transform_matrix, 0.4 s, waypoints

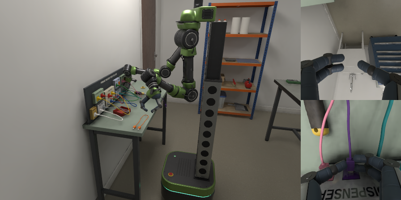R 655 -179 918, 14 4 -99, -6 100 3, 10, tips 0 -15 129, 12 13 130, -12 12 130. L 252 517 1050, 13 58 -80, -98 21 -1, 26, tips 0 22 130, 12 -21 130, -12 -21 130. Base. Camera -20 1518 1544, 23 -90 -37, -97 -25 0
right matrix: -0.989 -0.056 0.139 0.655 -0.051 0.998 0.042 -0.179 -0.141 0.035 -0.989 0.918; gripper: 0.010; thumb: 0.000 -0.015 0.129; index: 0.012 0.013 0.130; middle: -0.012 0.012 0.130
left matrix: -0.163 -0.978 0.133 0.252 -0.785 0.210 0.583 0.517 -0.598 -0.009 -0.802 1.050; gripper: 0.026; thumb: 0.000 0.022 0.130; index: 0.012 -0.021 0.130; middle: -0.012 -0.021 0.130
base: 0.000 0.000 0.000

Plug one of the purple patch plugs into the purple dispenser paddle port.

right matrix: -0.989 -0.056 0.139 0.665 -0.051 0.998 0.042 -0.179 -0.141 0.034 -0.989 0.918; gripper: 0.000; thumb: 0.000 -0.004 0.123; index: 0.012 0.004 0.125; middle: -0.012 0.004 0.125
left matrix: -0.163 -0.978 0.133 0.252 -0.785 0.210 0.583 0.517 -0.597 -0.009 -0.802 1.050; gripper: 0.027; middle: -0.012 -0.022 0.130
